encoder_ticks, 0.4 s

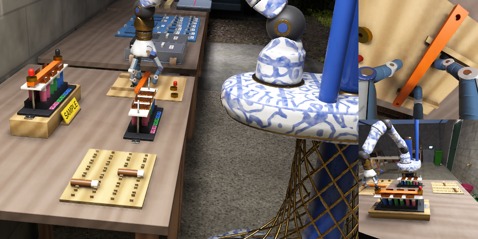R joints 16 45 -11 97 11 39 -31, 510 -202 31, 0 -1 -100, 100 -3 0, 66, tips 0 -41 147, 35 20 146, -35 20 146. Torso joints 590. Base. Camera 265 1389 557, 6 -92 -39, -99 -9 5
2231,2564,1926,3148,2176,2491,1698,66,0,-41,147,35,20,146,-35,20,146,590,0,0,2048

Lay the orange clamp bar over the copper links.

2231,2563,1926,3149,2176,2491,1698,45,0,-30,150,25,14,147,-25,14,147,590,0,0,2048
